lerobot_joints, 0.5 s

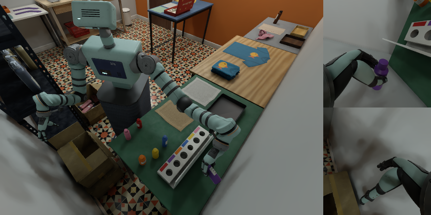R joints 20 8 9 123 51 -124 45, 467 -259 94, 0 0 -100, 100 0 0, 81, tips 13 -10 103, 18 89 104, 3 90 105. L joints 34 52 40 64 92 -108 -44, 508 623 186, 32 22 -92, -75 65 -11, 29, tips 13 -18 104, 17 -59 105, 3 -59 105. Torso joints 251. Base. Camera 749 458 848, -63 -13 -77, -22 98 1
{"right_j1.pos": 20.4, "right_j2.pos": 8.0, "right_j3.pos": 8.6, "right_j4.pos": 123.0, "right_j5.pos": 50.6, "right_j6.pos": -123.6, "right_j7.pos": 44.7, "right_grip.pos": 100, "right_thumb_x.pos": 12.6, "right_thumb_y.pos": -10.3, "right_thumb_z.pos": 103.3, "right_index_x.pos": 17.8, "right_index_y.pos": 89.0, "right_index_z.pos": 104.3, "right_middle_x.pos": 3.4, "right_middle_y.pos": 89.6, "right_middle_z.pos": 105.3, "left_j1.pos": 34.3, "left_j2.pos": 51.7, "left_j3.pos": 40.0, "left_j4.pos": 63.6, "left_j5.pos": 92.5, "left_j6.pos": -108.3, "left_j7.pos": -44.3, "left_grip.pos": 36, "left_thumb_x.pos": 13.1, "left_thumb_y.pos": -17.8, "left_thumb_z.pos": 104.1, "left_index_x.pos": 16.7, "left_index_y.pos": -59.2, "left_index_z.pos": 104.9, "left_middle_x.pos": 2.8, "left_middle_y.pos": -59.5, "left_middle_z.pos": 105.0, "t1.pos": 251.4, "forward.pos": 0.0, "left.pos": 0.0, "turn_left.pos": 0.0}

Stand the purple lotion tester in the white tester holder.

{"right_j1.pos": 20.5, "right_j2.pos": 7.9, "right_j3.pos": 8.7, "right_j4.pos": 123.1, "right_j5.pos": 50.8, "right_j6.pos": -123.9, "right_j7.pos": 44.9, "right_grip.pos": 100, "right_thumb_x.pos": 12.6, "right_thumb_y.pos": -10.3, "right_thumb_z.pos": 103.3, "right_index_x.pos": 17.8, "right_index_y.pos": 89.0, "right_index_z.pos": 104.3, "right_middle_x.pos": 3.4, "right_middle_y.pos": 89.6, "right_middle_z.pos": 105.3, "left_j1.pos": 28.3, "left_j2.pos": 47.9, "left_j3.pos": 43.9, "left_j4.pos": 78.9, "left_j5.pos": 93.8, "left_j6.pos": -106.1, "left_j7.pos": -18.5, "left_grip.pos": 17, "left_thumb_x.pos": 15.0, "left_thumb_y.pos": -43.0, "left_thumb_z.pos": 95.5, "left_index_x.pos": 16.6, "left_index_y.pos": -42.5, "left_index_z.pos": 100.0, "left_middle_x.pos": 3.3, "left_middle_y.pos": -50.2, "left_middle_z.pos": 102.0, "t1.pos": 250.3, "forward.pos": 0.0, "left.pos": 0.0, "turn_left.pos": 0.0}
